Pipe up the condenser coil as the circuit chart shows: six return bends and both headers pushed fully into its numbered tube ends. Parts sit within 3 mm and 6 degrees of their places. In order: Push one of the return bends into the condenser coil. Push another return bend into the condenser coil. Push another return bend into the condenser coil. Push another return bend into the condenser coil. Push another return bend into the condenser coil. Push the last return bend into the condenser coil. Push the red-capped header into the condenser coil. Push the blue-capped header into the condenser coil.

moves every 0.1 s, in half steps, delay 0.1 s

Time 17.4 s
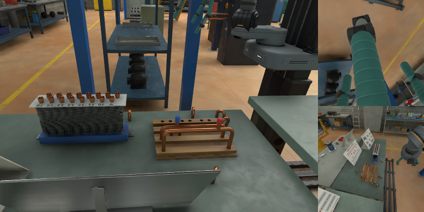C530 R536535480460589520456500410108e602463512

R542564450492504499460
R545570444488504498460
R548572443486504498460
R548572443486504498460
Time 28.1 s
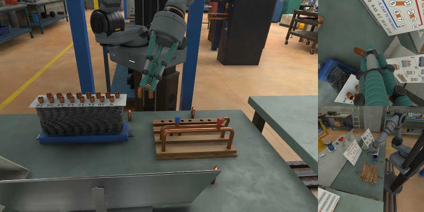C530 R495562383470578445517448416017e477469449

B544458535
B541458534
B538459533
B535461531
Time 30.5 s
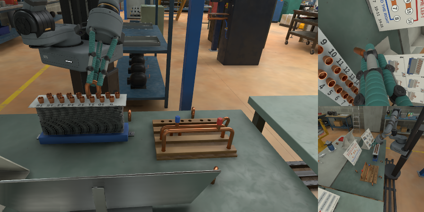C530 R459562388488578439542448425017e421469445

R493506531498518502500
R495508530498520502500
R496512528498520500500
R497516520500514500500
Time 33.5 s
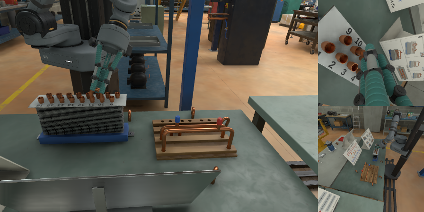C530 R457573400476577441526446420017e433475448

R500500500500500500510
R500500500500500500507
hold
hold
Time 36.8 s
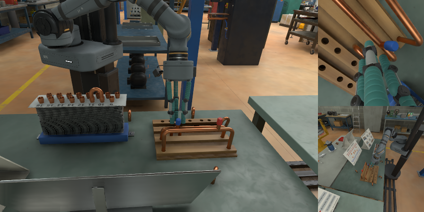C530 R522601401503595468508468406028e470502437

R502538502500498500500
R501532496
R501522494
R501514496
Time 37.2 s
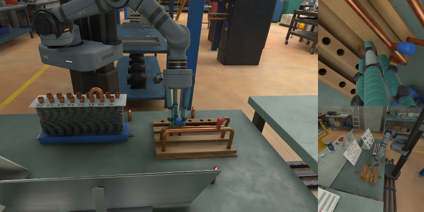C530 R523609402503595468509468406028e472507437

hold
hold
R500500500500500500485
hold
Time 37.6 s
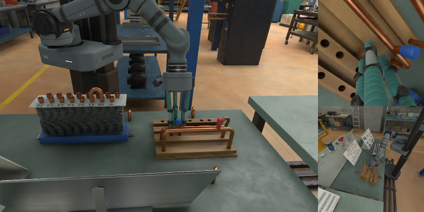C530 R523611402503595468509468406028e472508436

hold
hold
hold
hold
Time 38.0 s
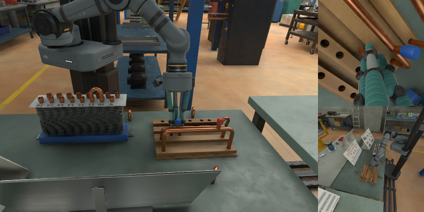C530 R523611402503595468509468406018e472508436

hold
hold
R499482506
R498460512
R494436513
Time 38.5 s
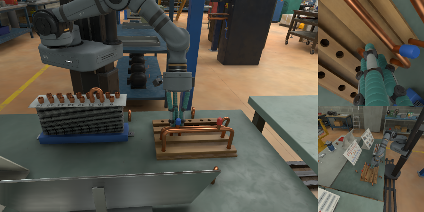C530 R523610402504595468509468406018e472507437

R490420511
R485408506
R477404504
R467402501
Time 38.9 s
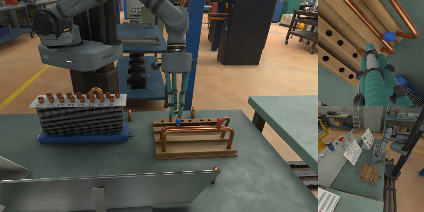C530 R521593405504595468509468406018e466496439

R460404498
R452410496498502502500
R442416495
R430428493
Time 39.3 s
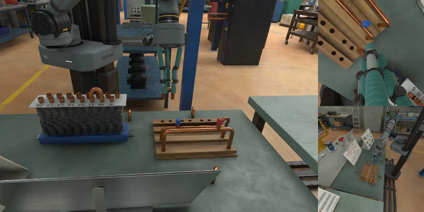C530 R512572404505594467509467406018e454483440

R418438491
R408452492498500502500
R402464493
R398476492500502502500
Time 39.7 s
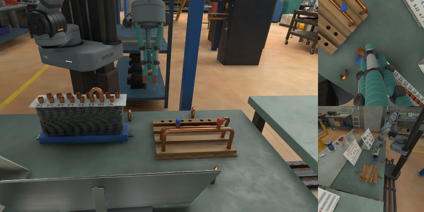C530 R495558403505594466509466407018e436472442

R396486492
R396494492
R396498492500502502500
R396504492
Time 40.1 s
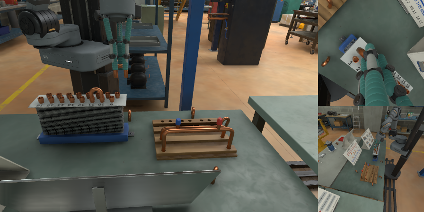C530 R473554401505594465509465407018e416466444

R396508492500500502500
R398510492500500502500
R398512492
R400518492
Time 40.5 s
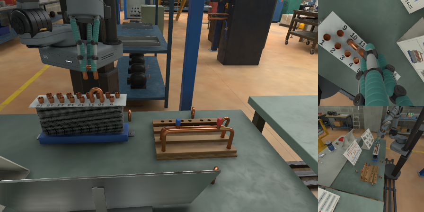C530 R453555399504593464509464407018e398463448

R404526493
R416536495
R434542496
R460538498
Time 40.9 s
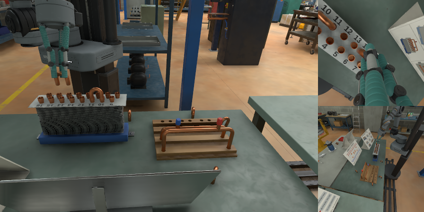C530 R429562397504593464508464407018e385463453

R482532499
R494520501
R500506500498500500500
hold
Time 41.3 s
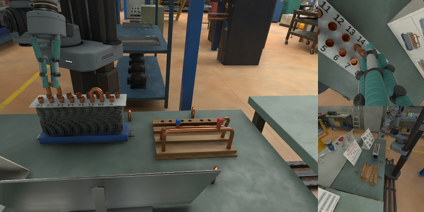C530 R423569396504593464508464407018e385463452

hold
R500500500
R500504498498500500500
R500508498496500499500
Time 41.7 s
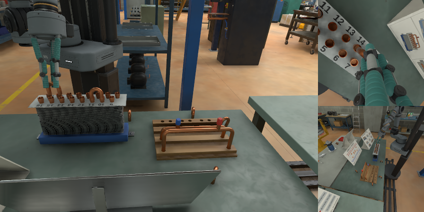C530 R423569396504593463508463407018e385463452

R502510500494498499500
R502512502
R502512502e503506496
R500512500e503506496
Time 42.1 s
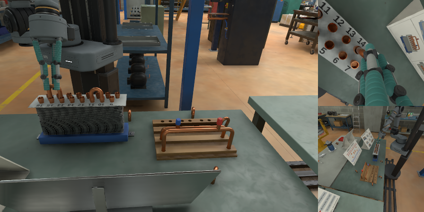C530 R424570396505592461509460409018e386463451

R500510500e505504495
R500510500e505502495
R500512500e505502495
R500510500e505502497
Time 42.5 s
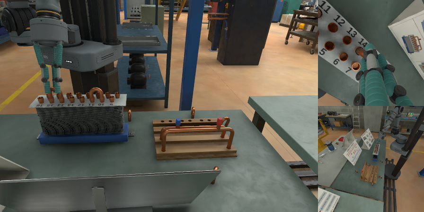C530 R424573396505592461509460409018e387464450

Re502502498
hold
hold
R500500500500500500500
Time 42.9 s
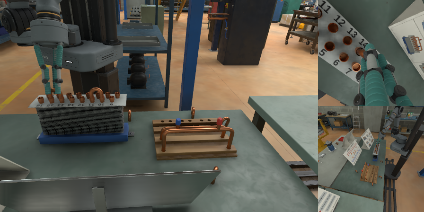C530 R424574396505592460509460409018e387464450

hold
hold
hold
R500500500500500500510
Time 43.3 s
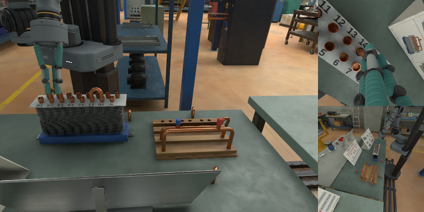C530 R424574396505592460509460409018e387464450

R500500500500500500507
hold
hold
hold
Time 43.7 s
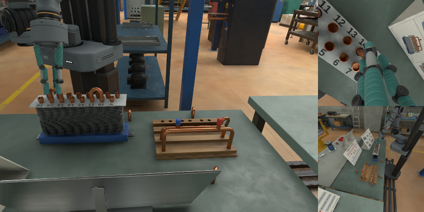C530 R424574396505592460509460409025e387464450

hold
R499486506
R503470517500500500511
R524462526502502500500
R550462532502504498500
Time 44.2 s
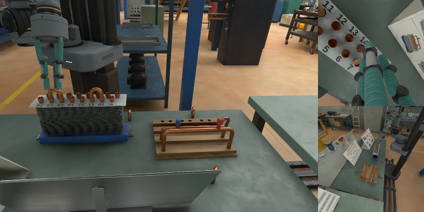C530 R424569399505592460508460409028e384463453

R576482534505506497500
R594502535507510495500
R600514534511512492500
R600518534512514490500
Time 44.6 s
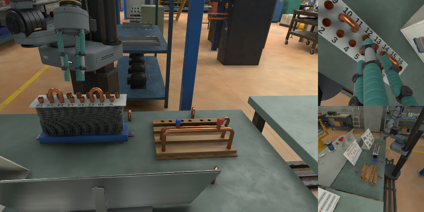C530 R442566406506593464502463407036e391463452

R598518532512516488500
R598518532514518486500
R598518532514518486500e567522488
R600516532512518486500
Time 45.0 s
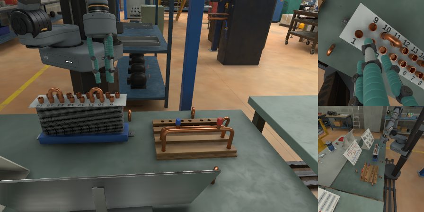C530 R463570414509596472487474404036e408466447

R598516534512516486500
R600516532512516486500
R601518530512518486500
R599518530512518486500
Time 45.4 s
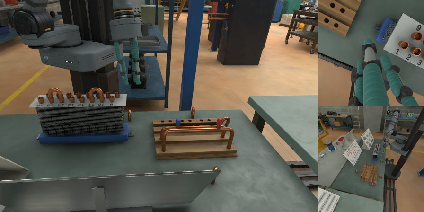C530 R485574422514597480472485405036e423471446

R599520530512516486500
R599524530513516484500
R599528530513518484500
R597530529512518486500
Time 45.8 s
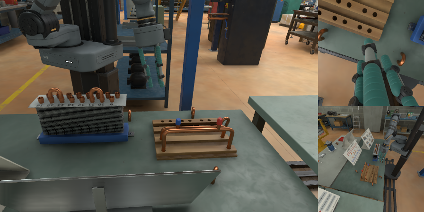C530 R507579429521597487459497409036e438478445

R595534529512516486500
R593540527512516486500
R591544527510516485500
R587550524510512487500
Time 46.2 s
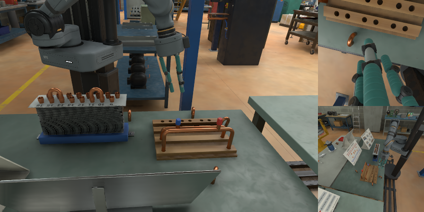C530 R527587436528596494447510416036e453487445

R574554522506508491500
R556554515503506494500
R535546508
R516534501501500496500
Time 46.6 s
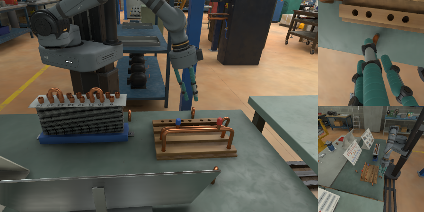C530 R541598441531595496443515420036e467498447

R507518497
hold
R500500500
hold
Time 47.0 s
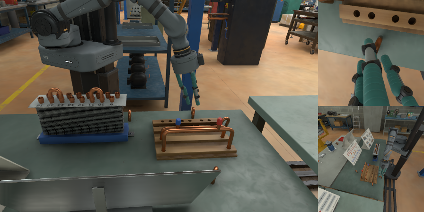C530 R543602441532595496443517420036e469502447

R500502500
R500518500
R500534500
R502538500
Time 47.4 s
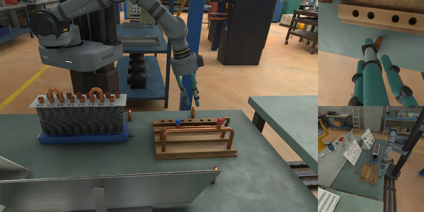C530 R543605441532595496443516420036e469503447

R506534499
R506526499
R506518499
hold
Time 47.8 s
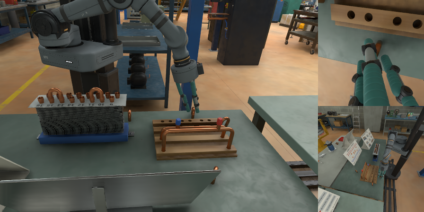C530 R544612441532595496443516420036e472508447

R500502500
R500500500500500500478
hold
R500500500
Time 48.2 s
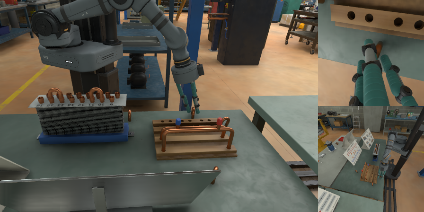C530 R545613441532595496443517420032e473509447

hold
hold
hold
hold
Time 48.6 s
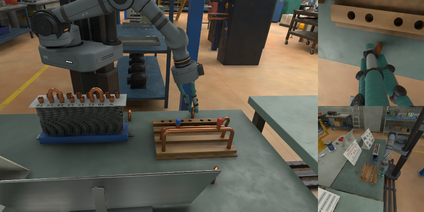C530 R545613441532595496443517420018e473509447

hold
R498482500
R494462497
R483438493500502500500
R469424489
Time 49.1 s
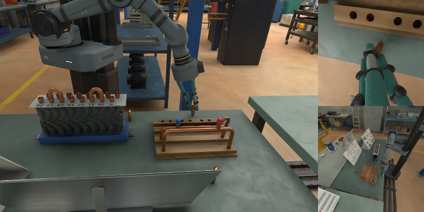C530 R544610441533594496443517420018e471506446

R458416485500504500500
R450414482500506500500
R445416479500506502500
R441420477500508502500
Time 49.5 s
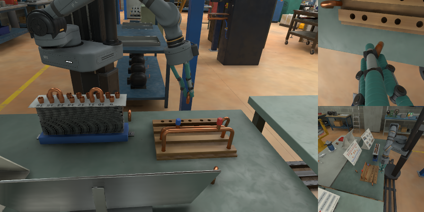C530 R536591438534594495441517421018e459492446

R437424476500508500500
R431426475500508500500
R425430472500510502500
R424436470502510502500
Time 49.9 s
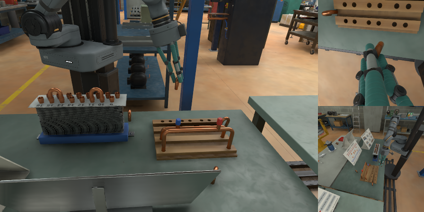C530 R522573432534594493437517425018e443480445

R420444469502508502500
R416450468500508502500
R412458468500508500500
R408466465500508500500
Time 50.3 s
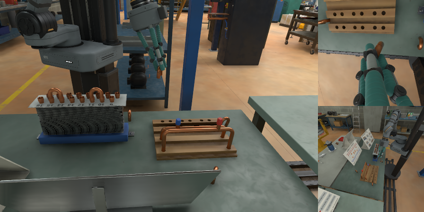C530 R507562426534594491432517428018e425471444

R404474465502510502500
R405480463502510502500
R403488462500508500500
R402494464500508500500
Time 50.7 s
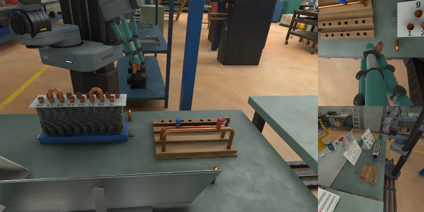C530 R484554417534593488427518434018e407466446

R402500464500510500500
R403508462500508502500
R405518463502508502500
R410526466500506500500
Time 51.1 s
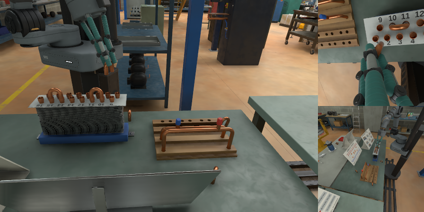C530 R462554409534593486424518438018e391464449

R427540472500504500500
R448552482
R473550490500502502500
R490538496
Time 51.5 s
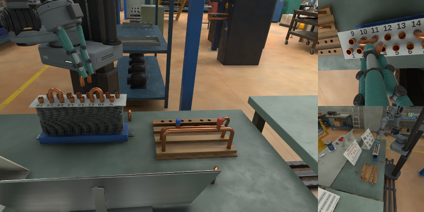C530 R448561403534593485422519441018e385465449

R498520500
hold
hold
hold
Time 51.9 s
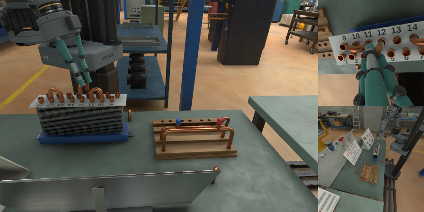C530 R445568402533593485421518441018e387465447

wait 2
R500504500500500498500
R502510500
R502512500498500498500
R500512500
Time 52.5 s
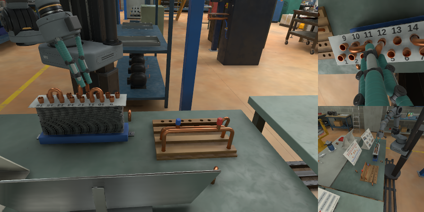C530 R445569402534593485421519441018e387466447

R498510500
R500510500
R500512500
R500512500
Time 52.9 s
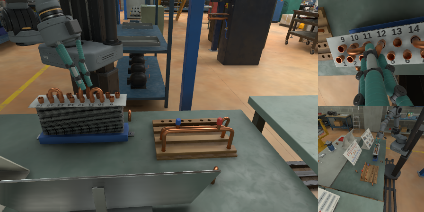C530 R446571402534593484421519441018e388466446

R500510500
R500508500
hold
hold
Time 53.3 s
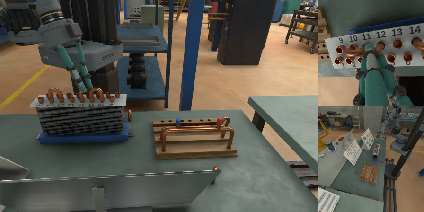C530 R446573402534592484421519441018e389467445

R500500500500500500500
hold
hold
hold
R500500500500500500510
